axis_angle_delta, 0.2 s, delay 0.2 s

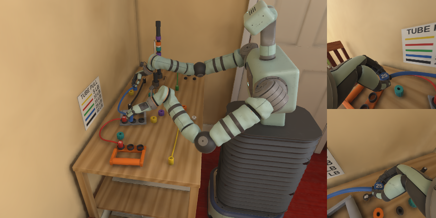R 753 -135 149, 33 52 -78, 66 -72 -20, 17, tips 14 22 104, 19 51 105, 4 53 105. L 680 182 151, 59 -19 -78, -54 -81 -22, 18, tips 13 -23 104, 17 -54 105, 4 -54 105. Base. Camera 366 1036 773, 15 -82 -55, -99 -17 -1

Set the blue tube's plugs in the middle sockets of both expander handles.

right position: 0.1 0.1 0.0; rotation: -0.74 0.61 -0.30 0.1; gripper: 0.3; thumb: 0.2 2.0 -0.7; index: -0.1 -1.2 -0.4; middle: 0.0 -0.8 -0.3
left position: 0.1 0.1 -0.1; rotation: -0.93 0.26 -0.25 0.1; gripper: 0.3; thumb: 0.2 -2.0 -0.7; index: 0.0 1.3 -0.5; middle: 0.0 0.8 -0.3
base: 0.0 9.9 0.0
